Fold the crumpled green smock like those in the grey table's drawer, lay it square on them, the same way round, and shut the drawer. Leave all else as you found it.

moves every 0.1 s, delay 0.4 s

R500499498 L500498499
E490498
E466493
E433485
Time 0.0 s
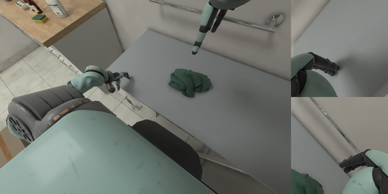C565 R531544308500600500558500582081t513490603i518589604m503590605e576485243 L452624328500600500442500418081t513510603i518411604m503411605e379580266 E536558

R501498499 E403479
E383475
E380474
E394477
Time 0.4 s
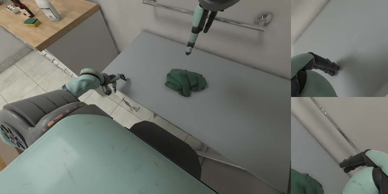C565 R525545310500600500551500586081t513490603i518589604m503590605e574485249 L445624324500600500449500414081t513510603i518411604m503411605e377580256 E531557

E424483
hold
hold
hold
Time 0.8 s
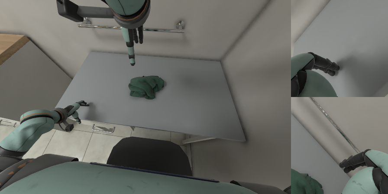C560 R485546312500600500505500600081t513490603i518589604m503590605e557487280 L407626286500600500495500400081t513510603i518411604m503411605e379582194 E503551

hold
hold
hold
hold
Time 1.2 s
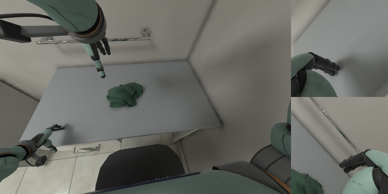C557 R469547307500600500485500599081t513490603i518589604m503590605e546488290 L397627267500600500515500401081t513510603i518411604m503411605e388583171 E492549

E505500
E521499
E547497
E577495
E606494
E630492
E647491
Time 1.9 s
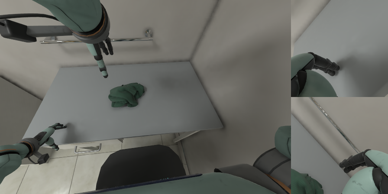C557 R472547308500600500490500599081t513490603i518589604m503590605e549488288 L399627271500600500510500401081t513510603i518411604m503411605e385583176 E494549

E658491
E660491
E655491
E641491
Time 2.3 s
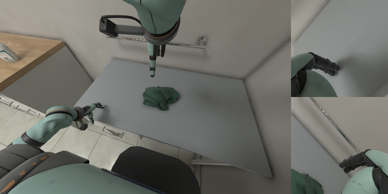C555 R511548310500600500536500593081t513490603i518589604m503590605e570489258 L429628311500600500464500407081t513510603i518411604m503411605e374583232 E521547

E621492
E594494
E563496
hold
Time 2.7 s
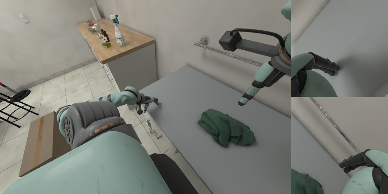C548 R561550282500600500587500549081t513490603i518589604m503590605e573491205 L498630335500600500413500451081t513510603i518411604m503411605e405585310 E561545

hold
hold
hold
hold
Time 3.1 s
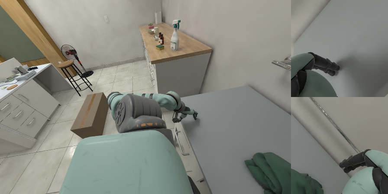C543 R577552253500600500599500510081t513490603i518589604m503590605e557493177 L540632326500600500401500490081t513510603i518411604m503411605e445587339 E584543

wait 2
L506493497501500495500t500495501i500505501m500505500
L513487494501500490500t500490501i500510501m500511500
L516484494501500488500t500489501i500512501m500512500e503507497
L517484496501499488500t500487500i500512500m500512500e511471524
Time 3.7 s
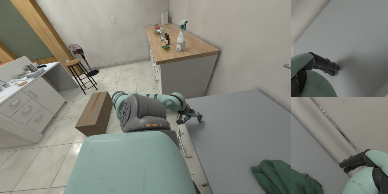C543 R578552251500600500600500508081t513490603i518589604m503590605e556493175 L543632325500600500400500493081t513510603i518411604m503411605e448588341 E586543

L516486497502499489500t500498500i500501500m500501500e527428550
L514487495501500490500t499500500i500499500m500501500e542416548
R499499499 L508491492499502493500t500497500i500503500m500505500e548425531
L503495494i500503500m500505500e529458514
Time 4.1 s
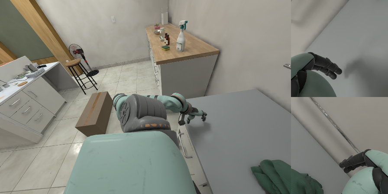C543 R578552251500600500600500508081t513490603i518589604m503590605e556493175 L549627323514599501401514492066t513500605i518422606m503421605e449590340 E586543

Li500504500m500505500
Li500501500m500501500
Lt500488499i500508499m500505499
Lt500498500i500502500m500501500
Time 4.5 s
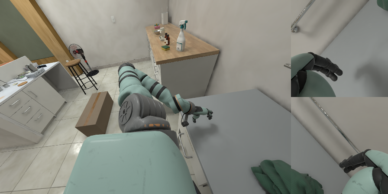C543 R577552251500600500600500508081t513490603i518589604m503590605e555493175 L554623321525597502404525493058t513496605i518426606m504426605e464558358 E586543

B499500500
B494502500
B486504500
B477507500
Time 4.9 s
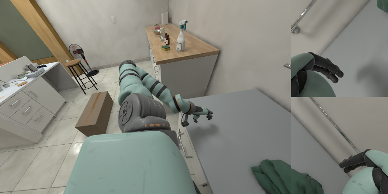C543 R577552251500600500600500508081t513490603i518589604m503590605e556493175 L555623321526597502404526493046t513489604i518431605m504430605e466555359 E586543

B468509500
B460511500
B454513500
B449515500
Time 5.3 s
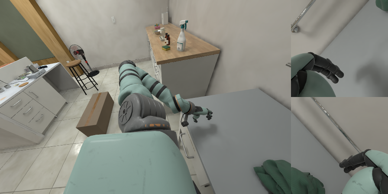C542 R576552251499600500600501508081t513490603i518589604m503590605e555493175 L554623321525597502404525493049t513491605i518430606m504430605e465555359 E586543

B444516500
B439517500
B436518500
B435518500
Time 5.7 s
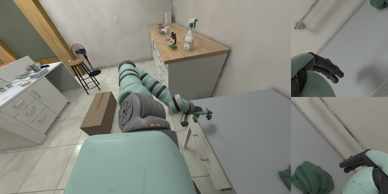C543 R577552251500600500600500508081t513490603i518589604m503590605e558493175 L554623321526597502404526493049t513491605i518430606m504430605e468555358 E586543

B435518500
B436518500
B439518500
B443517500
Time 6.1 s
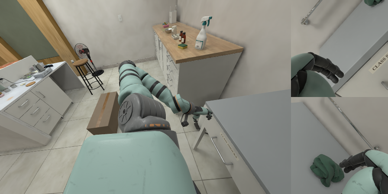C543 R577552251500600500600500508081t513490603i518589604m503590605e559493174 L554623321526597502404526493049t513491605i518430606m504430605e469555358 E586543

B447515500
B453513500
B459512500
B467510500
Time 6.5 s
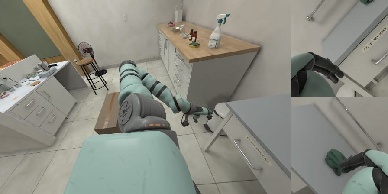C543 R578552251500600500600500507081t513490603i518589604m503590605e559493174 L555623321526597502404526493049t513491605i518430606m504430605e470555358 E586543

B475507500
B483504500
B492502500
hold
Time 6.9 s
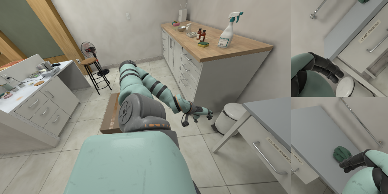C543 R578552250500600500600500507081t513490603i518589604m503590605e559493174 L555622321526597502404526493049t513491605i518430606m504430605e470555358 E586543

hold
hold
hold
hold
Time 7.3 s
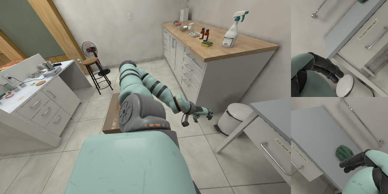C543 R578552250500600500600500507081t513490603i518589604m503590605e557493174 L555622321526597502404526493049t513491605i518430606m504430605e468555359 E586543

hold
hold
hold
E497500
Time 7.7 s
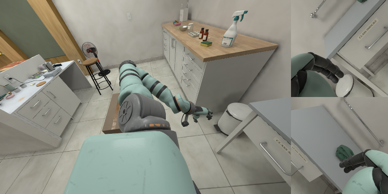C543 R577552251500600500600500508081t513490603i518589604m503590605e555493175 L555623321526597502404526493049t513491605i518430606m504430605e466555359 E586543

E481500
E453500
E420500
E390500
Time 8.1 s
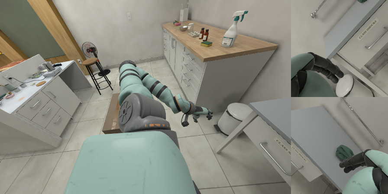C543 R577552251500600500600500508081t513490603i518589604m503590605e556493175 L555623321526597502404526493049t513491605i518430606m504430605e466555359 E586543

E367500
E354500
E353500
E363500
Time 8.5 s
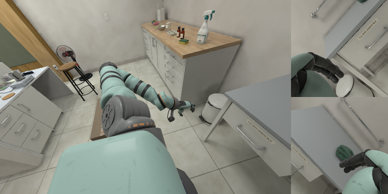C545 R570551268500600500595500530081t513490603i518589604m503590605e566492190 L532622332525597508408526471049t513491605i518430606m504430605e437554348 E573543

E383500
E412500
E446500
hold
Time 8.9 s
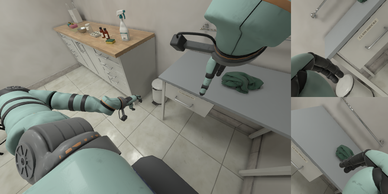C550 R532549303500600500559500581081t513490603i518589604m503590605e575490237 L464620331515597521443526422049t513491605i518430606m504430605e378553289 E537543

hold
hold
hold
hold
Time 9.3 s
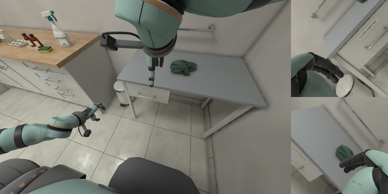C551 R502549310500600500526500597081t513490603i518589604m503590605e567490264 L428620312507597525475526407049t513491605i518430606m504430605e364552241 E515543

hold
L513505510503500499500t500498500i500502500m500502500
L525512522505500499500t500496500i500504500m500505500
L528514527506500499500i500504500
L530514526506500498500t500497500i500502500m500501500
L530514525506500498500t500490499i500506499m500503499
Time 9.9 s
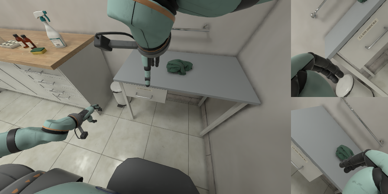C551 R501549310500600500524500597081t513490603i518589604m503590605e566490266 L427620311506597525476526406049t513491605i518430606m504430605e363552238 E514543

L530514525506500498500t500499500i500502500m500501500
L530514525507500498500
L530514525507501499500i500498500m500499500
L529514526506501499500e529533518
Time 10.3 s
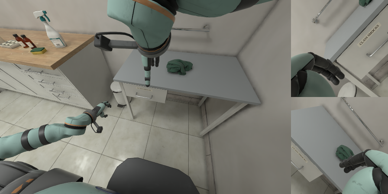C552 R501549310500600500524500597081t513490603i518589604m503590605e566490265 L438626322508594533478534409042t513488605i518433606m504434605e368574248 E514543

L529515526506500498500e530529517
L529515526506500498500e532527516
L529514525506500498500e533524515
L528514525507500498500e534521514
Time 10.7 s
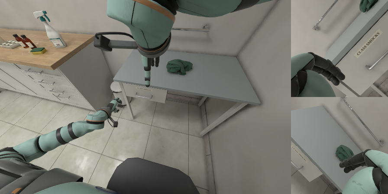C551 R501549310500600500524500597081t513490603i518589604m503590605e566490266 L451633334510590542478543413038t513486605i518435606m504435605e380594255 E514543

L528515526507500498500e535519514
L529515526506500498500e537517515
L529515525506500499500e538515514
L528515525506499499500e539512514
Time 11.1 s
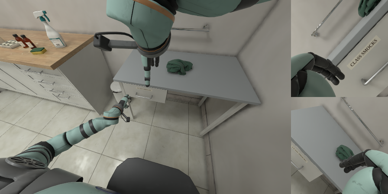C552 R501549310500600500524500597081t513490603i518589604m503590605e565490265 L464640346513586550479551417040t513487605i518434605m504434605e393606262 E514543

L526514523506499498500
L516508513
L504502503
L499499499500500500500
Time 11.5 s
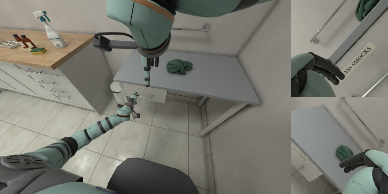C552 R500549310500600500524500597081t513490603i518589604m503590605e565490265 L477647359514580558480560422040t513487605i518434605m504434605e409614269 E514543

L499499499
hold
L500501501
L501502502
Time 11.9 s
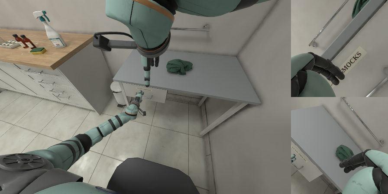C552 R500549310500600500524500597081t513490603i518589604m503590605e565490265 L484651365515577562482564426040t513487605i518434605m504434605e420616272 E514543

L501502502
L500503502
L501503503
L501502503
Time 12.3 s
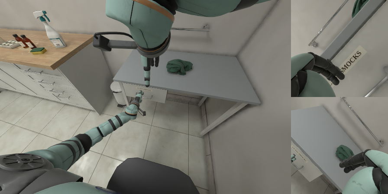C552 R500549310500600500524500597081t513490603i518589604m503590605e565490265 L484652366515577562482564426040t513487605i518434605m504434605e420616272 E514543

L501502502
L501503502
L502502502
L501502502
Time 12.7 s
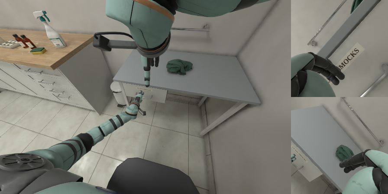C552 R500549310500600500524500597081t513490603i518589604m503590605e565490265 L485654368515577562482564426040t513487605i518434605m504434605e422616273 E514543

L501502503
L501502503
L501503502
L501503502
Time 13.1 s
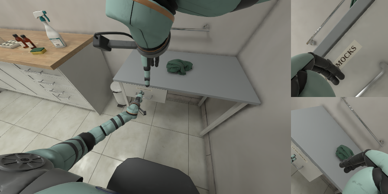C552 R500549310500600500524500597081t513490603i518589604m503590605e565490265 L485656369515577562482564426040t513487605i518434605m504434605e424616274 E514543

L501502502
L501502502
L501502502
L501502503
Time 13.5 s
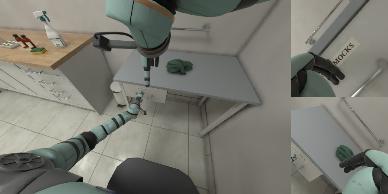C552 R500549310500600500524500597081t513490603i518589604m503590605e565490265 L485658370515577562482564426040t513487605i518434605m504434605e425616275 E514543

L501503503
L501503502
L502502502
L501502502
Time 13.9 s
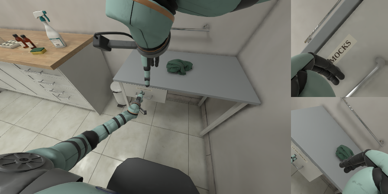C552 R500549310500600500524500597081t513490603i518589604m503590605e565490265 L486660372515577562482564426040t513487605i518434605m504434605e427616276 E514543

L501502502
L501502502
L501502502
L501502503
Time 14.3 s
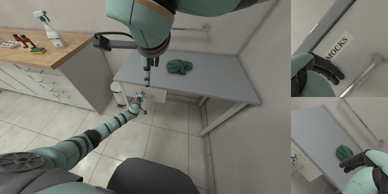C552 R500549310500600500524500597081t513490603i518589604m503590605e565490265 L486662373515577562482564426040t513487605i518434605m504434605e430616277 E514543

L501502503
L501501501
hold
hold
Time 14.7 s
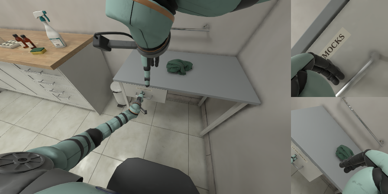C552 R500549310500600500524500597081t513490603i518589604m503590605e565490265 L486664375515577562482564426040t513487605i518434605m504434605e431615278 E514543

Lm500500501
hold
Lt500495500i500504500m500504500
L501498500i500505500m500505500
